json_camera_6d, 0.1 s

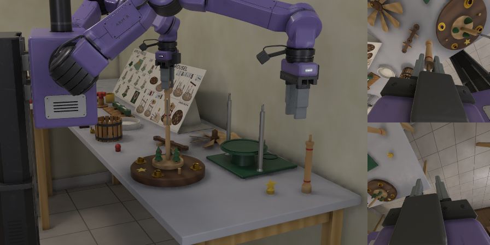R 270 -26 1186, -1 97 26, 25 25 -93, 34. L -58 -133 1743, 0 97 26, -41 23 -88, 25. Base. Camera 591, 0 -97 -26
{"right": {"position": [0.270, -0.026, 1.186], "rotation": [0.968, -0.059, 0.246, 0.253, 0.251, -0.934], "gripper": 0.034}, "left": {"position": [-0.058, -0.133, 1.743], "rotation": [0.912, 0.108, -0.395, -0.409, 0.234, -0.882], "gripper": 0.025}, "base": [0.000, 0.000, 0.000]}

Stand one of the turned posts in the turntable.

{"right": {"position": [0.269, -0.026, 1.184], "rotation": [0.968, -0.060, 0.245, 0.252, 0.252, -0.934], "gripper": 0.034}, "left": {"position": [-0.058, -0.133, 1.742], "rotation": [0.912, 0.108, -0.395, -0.409, 0.235, -0.882], "gripper": 0.000}, "base": [0.000, 0.000, 0.085]}
